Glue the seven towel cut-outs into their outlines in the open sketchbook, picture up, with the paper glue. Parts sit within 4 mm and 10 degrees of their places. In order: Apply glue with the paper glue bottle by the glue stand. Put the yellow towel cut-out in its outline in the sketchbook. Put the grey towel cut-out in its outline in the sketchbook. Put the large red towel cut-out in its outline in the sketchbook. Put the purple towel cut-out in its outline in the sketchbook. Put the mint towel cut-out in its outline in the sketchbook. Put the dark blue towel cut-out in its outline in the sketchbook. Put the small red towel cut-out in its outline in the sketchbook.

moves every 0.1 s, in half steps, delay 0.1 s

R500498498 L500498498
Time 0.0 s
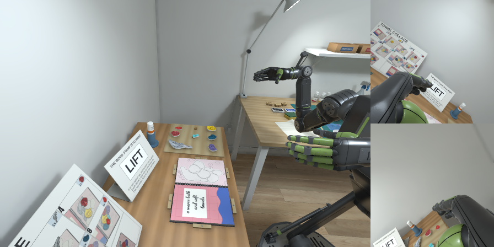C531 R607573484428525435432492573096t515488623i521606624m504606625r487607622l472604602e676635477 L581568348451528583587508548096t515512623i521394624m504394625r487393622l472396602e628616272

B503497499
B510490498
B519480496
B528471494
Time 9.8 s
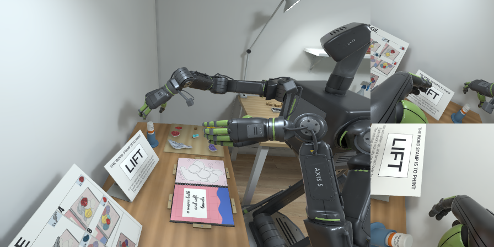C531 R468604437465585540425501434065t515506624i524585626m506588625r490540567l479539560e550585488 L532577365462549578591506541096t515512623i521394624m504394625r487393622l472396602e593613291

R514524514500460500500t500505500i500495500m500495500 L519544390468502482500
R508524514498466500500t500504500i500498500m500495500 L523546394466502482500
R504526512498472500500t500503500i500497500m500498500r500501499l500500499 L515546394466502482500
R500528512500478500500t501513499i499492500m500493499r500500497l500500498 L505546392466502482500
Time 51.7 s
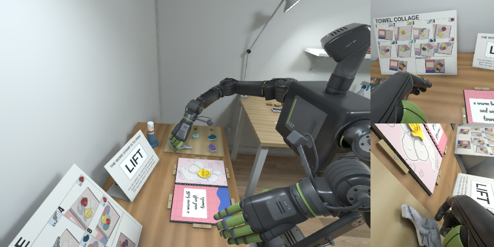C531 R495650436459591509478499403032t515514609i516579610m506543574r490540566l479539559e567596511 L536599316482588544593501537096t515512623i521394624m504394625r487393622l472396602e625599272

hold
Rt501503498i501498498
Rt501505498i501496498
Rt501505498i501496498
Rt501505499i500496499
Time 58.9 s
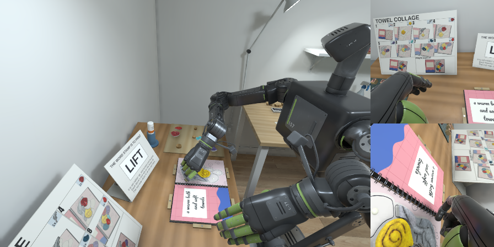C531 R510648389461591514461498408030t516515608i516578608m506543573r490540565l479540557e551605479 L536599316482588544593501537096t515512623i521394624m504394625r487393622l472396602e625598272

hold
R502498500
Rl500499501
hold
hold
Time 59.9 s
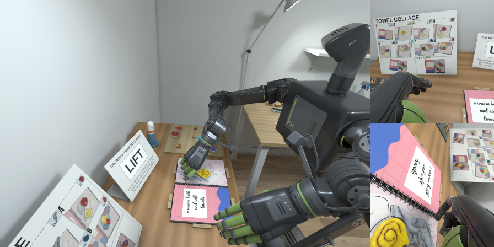C531 R509645389462591516458498409035t515512611i515582613m506544574r490541566l478539559e550603479 L536599316482588544593501537096t515512623i521394624m504394625r487393622l472396602e625598272

R483480574500558500500
R479488590502572500500
R475492598502578500500
R475494598502578498500e500498502
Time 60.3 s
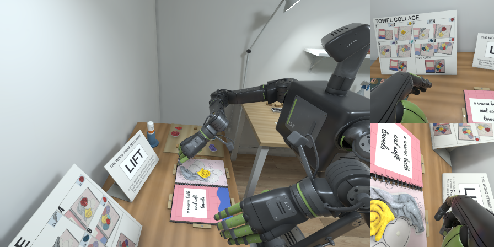C531 R506641405472591530425498434035t515512612i515582613m506544574r490541566l478539559e551603482 L536599316482588544593501537096t515512623i521394624m504394625r487393622l472396602e625599272

R477496594502576498500e498496498
R477496594502576500500e498498496
R477500594502576500500e498500496
R475500600502578498500
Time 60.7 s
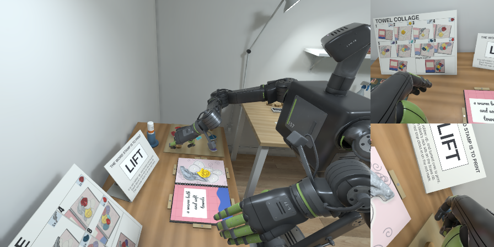C531 R500641428497591541400500493035t515512612i515582613m506544574r490541566l478539559e551603483 L536599316482588544593501537096t515512623i521394624m504394625r487393622l472396602e625599272

R473500604502580498500
R475504604502580498500
R477508598500576498500e494484496
R479512590500568498500e490466500
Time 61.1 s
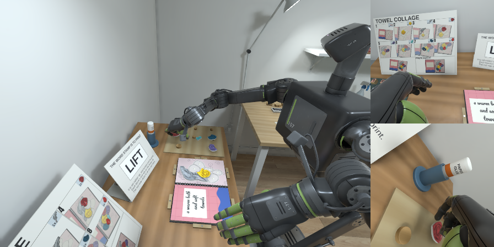C531 R495641450523591536414502550035t515512612i515582613m506544574r490541566l478539559e551602482 L536599316482588544593501537096t515512623i521394624m504394625r487393622l472396602e625599272

R483512578502556500500e490472496
R491510550502536500500e494490492
R498508522500516500500e496496494
R500504508e498498498
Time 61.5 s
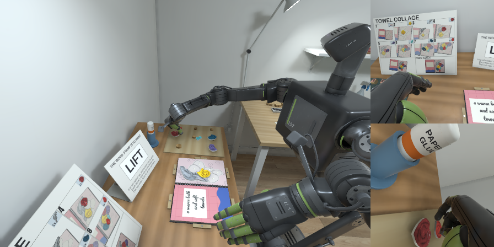C531 R493644463535590526437502578035t515512612i515582613m506544574r490541566l478539559e549598481 L536599316482588544593501537096t515512623i521394624m504394625r487393622l472396602e625598272

Re498500498
hold
hold
R504512502500496502500
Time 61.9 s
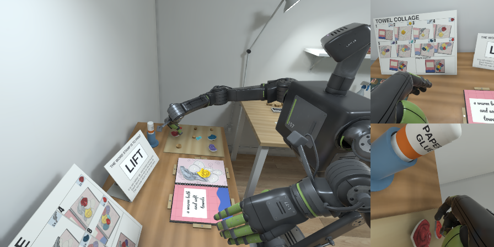C531 R492645463535590525437502578035t515512612i515582613m506544574r490541566l478539559e549598482 L536599316482588544593501537096t515512623i521394624m504394625r487393622l472396602e625598272

R504524502500492504500
R504524502
R502518502500498500500
R502510502
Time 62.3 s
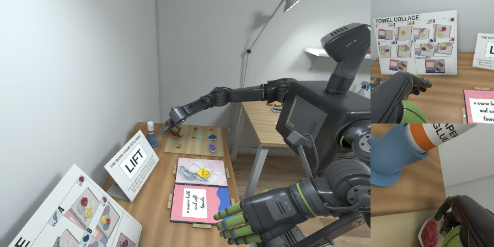C531 R493649463533591527435501576035t515512612i515582613m506544574r490541566l478539559e550600483 L536599316482588544593501537096t515512623i521394624m504394625r487393622l472396602e625598272

hold
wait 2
Rt501505495i501495495
hold
hold
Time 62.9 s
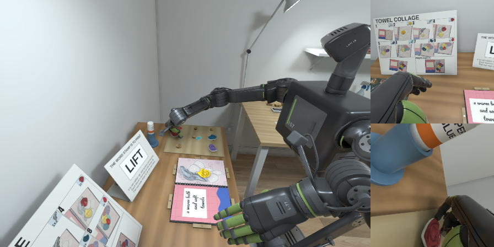C531 R493650463533591527435501576034t515513611i515580612m506544574r490541566l478539559e551601483 L536599316482588544593501537096t515512623i521394624m504394625r487393622l472396602e625598272

Rt500500499i500501500
Rt500501500i500499500m500500499
Rt499503501i500497500m500500497r500500497l501500497
Rt500503500
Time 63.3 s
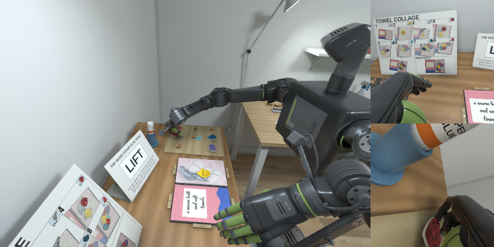C531 R493650463533591527435501576029t516516607i516578609m506544574r490541566l478539559e551601483 L536599316482588544593501537096t515512623i521394624m504394625r487393622l472396602e625598272

Rm500500497
Rm500500497r500500497l501501498
Rm500500497l501501498
Rm500500497r500500497l500500498
Rt501504498i501496498m500500497r500500497l500500498
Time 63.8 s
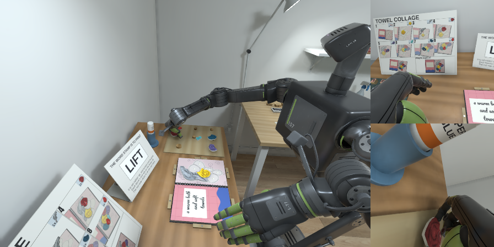C531 R493650463533591527435501576028t516517608i516577609m506544569r490540561l479540555e551601483 L536599316482588544593501537096t515512623i521394624m504394625r487393622l472396602e625598272

R502494502m500500497l500500498
Rr499501498l500501498
Rt500504499i501495499m500501498
hold
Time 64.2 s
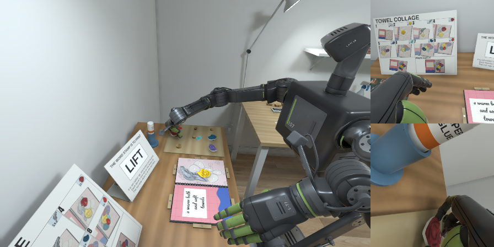C531 R493650463533591527435501576027t517518607i516577608m507544565r490541558l479540553e551600483 L536599316482588544593501537096t515512623i521394624m504394625r487393622l472396602e625598272

Rr500502499l500501500
hold
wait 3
R502492502
R502484500
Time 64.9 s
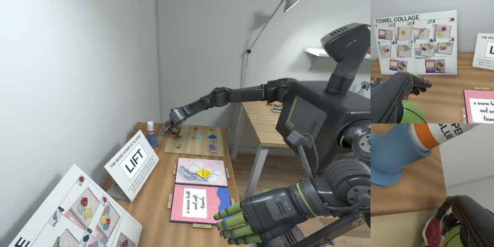C531 R493649463533591527435501576027t517518607i517577608m506545564r490543557l478541552e551600483 L536599316482588544593501537096t515512623i521394624m504394625r487393622l472396602e625598272

R504476496500492500500
R506472488500480500500
R512472474502460502500
R518478458502440502500
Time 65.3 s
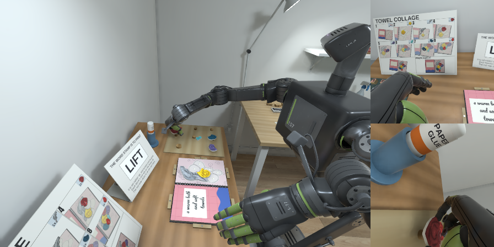C531 R494644460527591533423500564027t517518607i517577608m506545564r490543557l478541552e551598486 L536599316482588544593501537096t515512623i521394624m504394625r487393622l472396602e625598272

R523484454502430502500
R523488452500428502500
R523490450500424500500e520486544
R525492450500420502500e522484544
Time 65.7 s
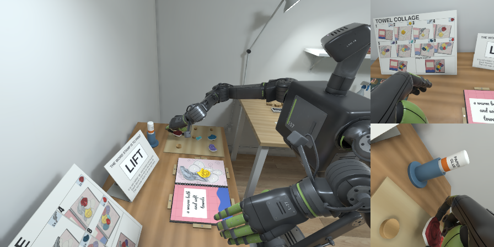C531 R497641450504590543401498513027t517518607i517577608m506545564r490543557l478541552e555596495 L536599316482588544593501537096t515512623i521394624m504394625r487393622l472396602e625598272

R525492452500422502500e524486544
R523494454500424502500
R523496454498422502500
R523496454496422502500
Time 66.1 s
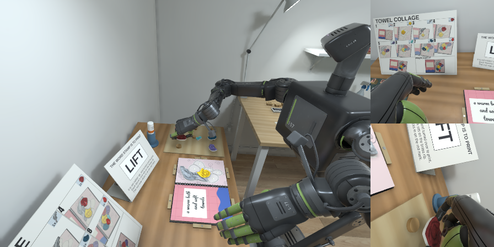C531 R502640438477590537411496455027t517518607i517577608m506545564r490543557l478541552e560594504 L536599316482588544593501537096t515512623i521394624m504394625r487393622l472396602e625599272

R522496456496422502500
R520498458498424502500
R518500456498422500500e514478520
R518502456496420498500
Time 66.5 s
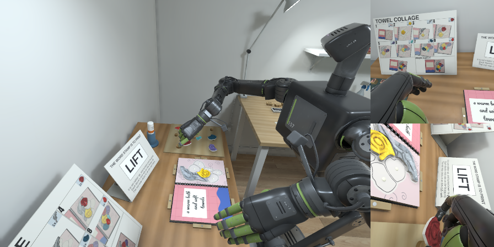C531 R506640427460590518452495413027t517518607i517577608m506545564r490543557l478541552e565591510 L536599316482588544593501537096t515512623i521394624m504394625r487393622l472396602e625599272

R516500460496426500500
R512500464496434500500e490476494
R510502466496436500500e484484486
R508502468496438500500e482504480
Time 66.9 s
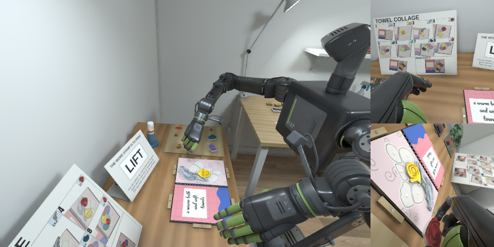C531 R509641418457590493503493400027t517518607i517577608m506545564r490543557l478541552e564587510 L536599316482588544593501537096t515512623i521394624m504394625r487393622l472396602e625598272

R510504466498440498500e480536470
R512506460498434498500e475554454
R514508458496428498500
R515512454496422498500
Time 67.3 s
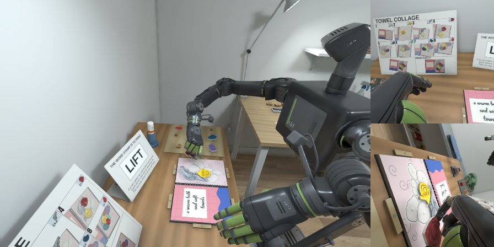C531 R512642409467590471550491414027t517518607i517577608m506545564r490543557l478541552e558596500 L536599316482588544593501537096t515512623i521394624m504394625r487393622l472396602e625598272

R515518452498422498500
R512520460498434498500
R510522472500452498500
R506520486500472500500
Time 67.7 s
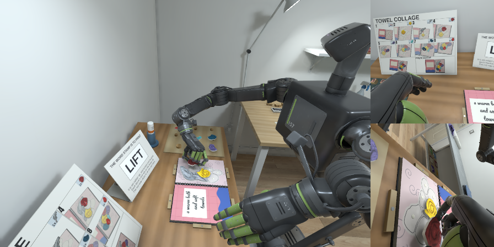C531 R515646400485590458583488445027t517518607i517577608m506545564r490543557l478541552e552600485 L536600316482588544593500537096t515512623i521394624m504394625r487393622l472396602e625598272

R504514496500488502500
R502506502
R502502502502500500500
hold
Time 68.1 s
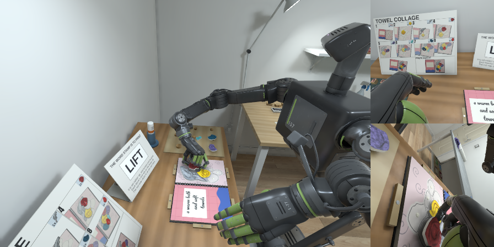C531 R515649398489590457588489453027t517518607i517577608m506545564r490543557l478541552e550601479 L536599316482588544593501537096t515512623i521394624m504394625r487393622l472396602e625598272

hold
R500496502498500500500
R502496504498498500500
R502500504
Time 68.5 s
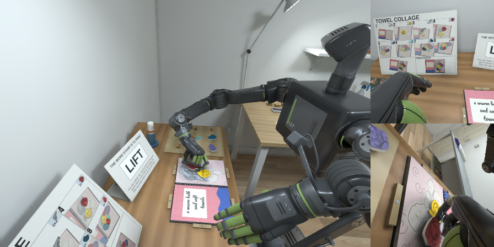C531 R515649398489590457588488454027t517518607i517577608m506545564r490543557l478541552e550601479 L536599316482588544593501537096t515512623i521394624m504394625r487393622l472396602e625598272

R502504502
hold
R502500502
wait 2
Rt500502500i500497500
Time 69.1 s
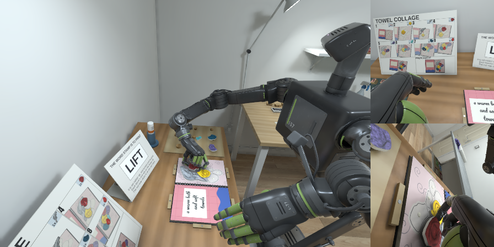C531 R515650398489590457588488454027t516518606i517577608m506545564r490543557l478541552e550602479 L536599316482588544593501537096t515512623i521394624m504394625r487393622l472396602e625598272

Rt501500500i500499500
Rt500498501i500502501
Rt499495503i499504504
Rt499495504i499504505
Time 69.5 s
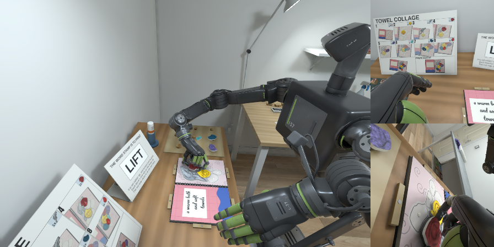C531 R515650398489590457588488454029t516517607i516579609m506545564r490543557l478541552e550602479 L536599316482588544593501537096t515512623i521394624m504394625r487393622l472396602e625598272

hold
Ri500503503
Rt500496502i500504502
R502502500
R502500500i500505501e498494500
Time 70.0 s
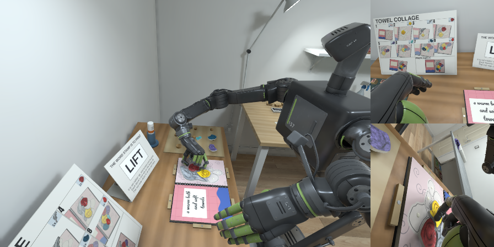C531 R515649399489590457588488454033t515514610i516580613m506545564r490543557l478541552e550601479 L536599316482588544593501537096t515512623i521394624m504394625r487393622l472396602e625598272

R502496500t501496501
R502490500i500505501
R508480506i500501499
R516468520500502502500t500500501i500498499m500499503r500500502l500500502
